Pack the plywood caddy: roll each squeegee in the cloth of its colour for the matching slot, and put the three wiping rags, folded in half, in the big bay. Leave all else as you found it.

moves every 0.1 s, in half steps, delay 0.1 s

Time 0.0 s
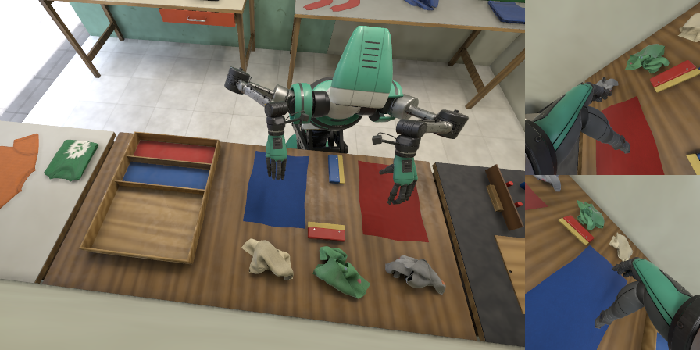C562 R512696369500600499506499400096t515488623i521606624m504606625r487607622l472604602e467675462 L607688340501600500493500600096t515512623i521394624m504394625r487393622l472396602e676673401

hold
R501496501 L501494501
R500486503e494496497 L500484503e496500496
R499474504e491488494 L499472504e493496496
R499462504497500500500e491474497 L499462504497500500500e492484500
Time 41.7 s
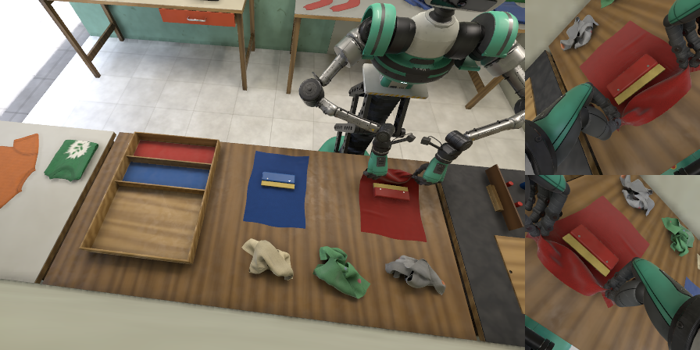C562 R618723375508596528505527404000t515540625i524551626m505550625r487547621l473549610e546672441 L662724369499596529527473592000t516468623i521456624m506457623r487453622l472451609e749655408

L501500499500500500500
L500500500
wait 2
R500498497503500500500 L500498497501500499500
R498498493504500501500 L501498496504500499500
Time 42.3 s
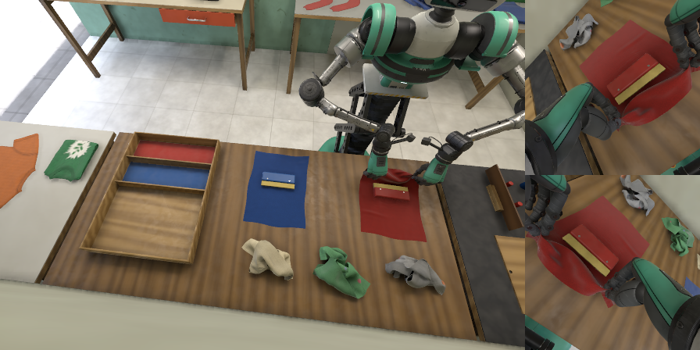C562 R618723375508596528505527404000t515540625i524551626m505550625r487547621l473549610e547672440 L662724369499596529527473592000t516468623i521456624m506457623r487453622l472451609e749655408

R497496492507500501500 L501496493507500498500
R496498490508498500500 L501496490510500498500
R497496486511498500500 L501496484511502497500
R496496482513500501500 L503498483511502497500
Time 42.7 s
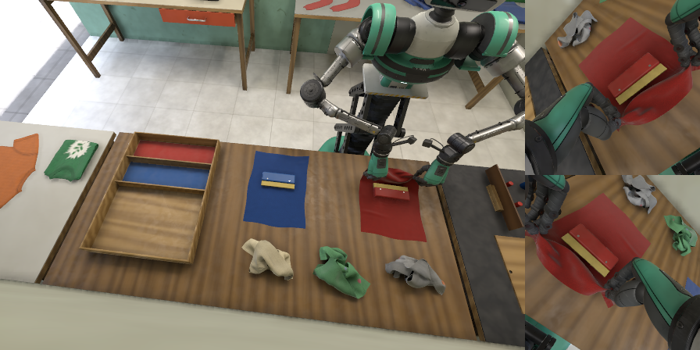C562 R617722374507594533506533406000t515540625i524551626m505550625r487547621l473549610e548671438 L663723367500594534526467591000t516468623i521456624m506457623r487453622l472451609e747655407

R496498482514500500500 L503498483514502497500
R496500482514498500500 L503498483514502497500
R496498482516498501500 L501498482514502497500
R496498482516498501500 L501498482514500497500
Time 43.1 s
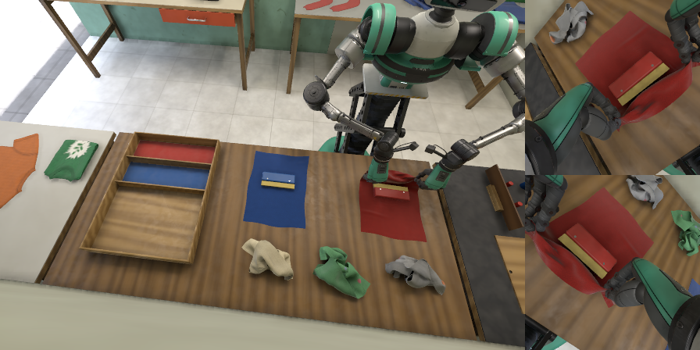C562 R616722370507590542506542409000t515541625i524551626m505550625r487547621l473549610e552671433 L663723364503590543527458587000t516468623i521455624m506457623r487453622l472451609e743654404

R497500480513500501500 L501500482514500497500
R498502482513500501500 L500500480513502496500
R497500480513498501500 L500502480513502496500
R498502482514498500500 L498502482514502497500
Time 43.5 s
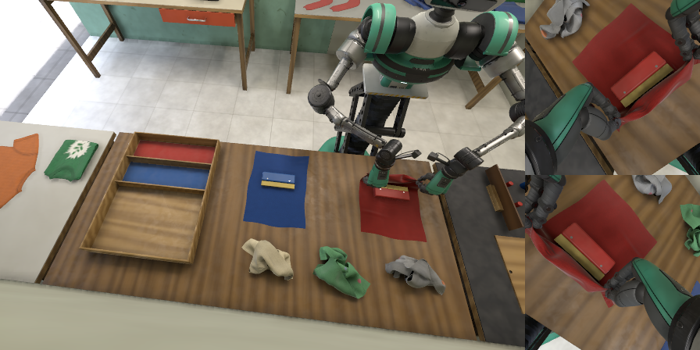C562 R616722367506585552506551414000t515541625i524551626m505550625r487547621l473549610e557670428 L663722360506586551526449582000t516468623i521455624m506457623r487453622l472451609e738655401

R497504480514498500500 L498504482514502497500
R497506480516500501500 L500504480514500497500
R497508480514500500500 L498508479513500496500
R497510480513498501500 L498510479513502496500
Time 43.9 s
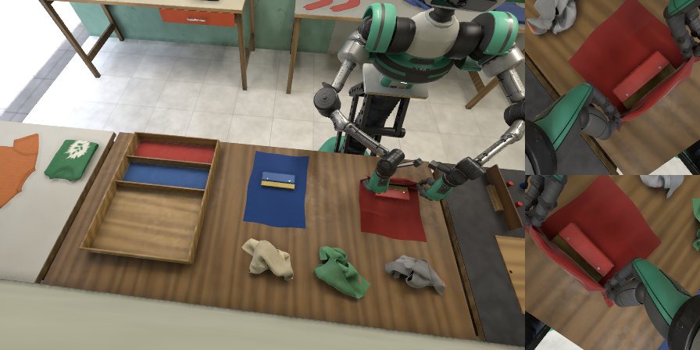C562 R615722363506579561507560421000t515541625i524551626m505550625r487547621l473549610e562669423 L663723357508580560525440576000t516468623i521455624m506457623r487453622l472451609e731655398

R497512480513498501500 L497512480514502497500
R500512480513498501500 L497512480514502497500
R498514482513498501500 L498512482511500497500
R498512484510500501500 L498510484508500497500
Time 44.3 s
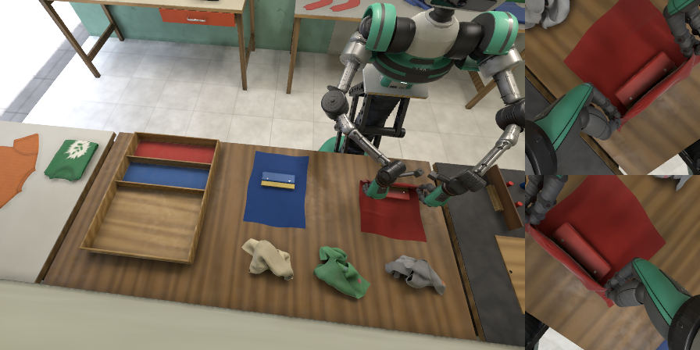C562 R615725359505573568508568427000t515541625i524551626m505550625r487547621l473549610e570667418 L663725353511573567524432569000t516468623i521455624m506457623r487453622l472451609e722656396

R498508490507500501500 L500508489507500498500
R500504494506500500500 L498506493504502499500
R500502497
L500500500501500499500
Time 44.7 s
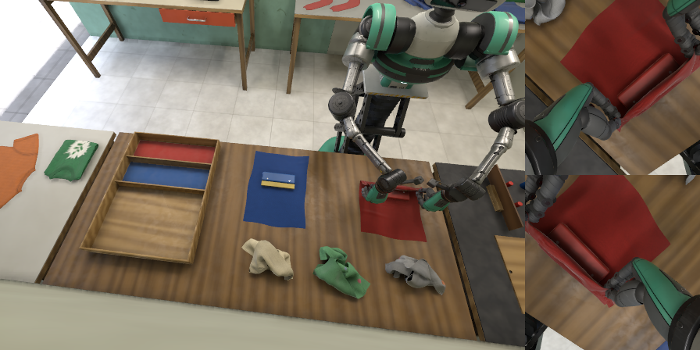C562 R615726357505569572508572431000t515541624i524551626m505550625r487547621l473549610e574666415 L663727351512570571524429566000t516468623i521455624m506457623r487453622l472451609e717656395

hold
hold
hold
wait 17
R499502499 L499502499
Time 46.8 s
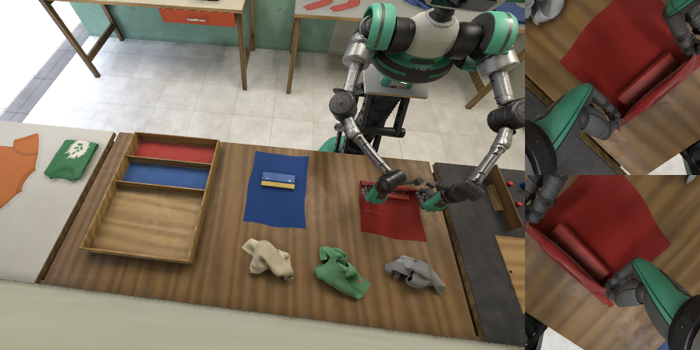C562 R615726357505569572508572431000t515541624i524551626m505550625r487547621l473549610e574666416 L663727351512569571523428566000t516468623i521455624m506457623r487453622l472451609e717656395

R499504496 L499504496
R498508493 L497508494
R500510492 L497510494
R500510494 L497510494
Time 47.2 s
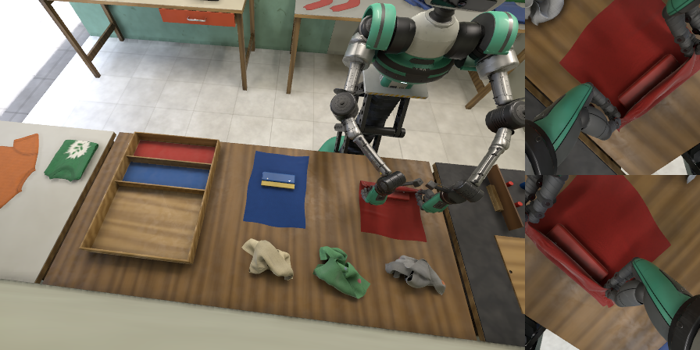C562 R614728356505569572508572431000t515541624i524551626m505550625r487547621l473549610e575666415 L662728349512569571523428566000t516468623i521455624m506457623r487453622l472451609e715657395

R501506496 L499506496
hold
hold
L500500500
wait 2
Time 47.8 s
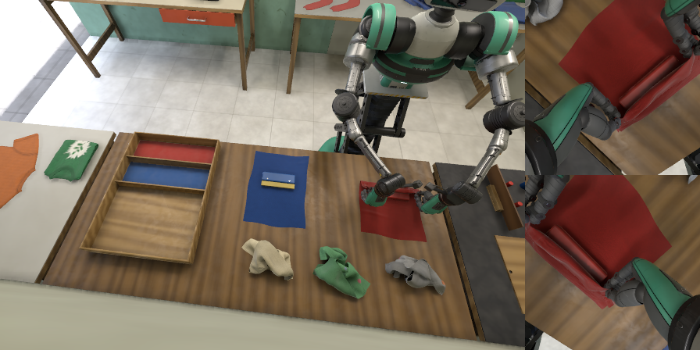C562 R614729355505569572508572431000t515541624i524551626m505550625r487547621l473549610e576666414 L662729349512569571523428566000t516468623i521455624m506457623r487453622l472451609e714657395

R500500500497500500500t503529486 L500500500497500500500t502476491
R500498500494500500500t502518492i496490496m499500498r500506501l498505501 L500498500494500503500t501483495i499505497m498497500r500494501l498494501
R500498500492500500500t500497498i498509501m499511500r499514501l497517501 L500498500492500503500t500499500i500487501m498484502r499485501l498485501e518494501
R500498500492500500500t500482500i500518499m499516500r500523501l499523500 L500498500492498503500t499510502i500475502m498473503r500477500l500479501
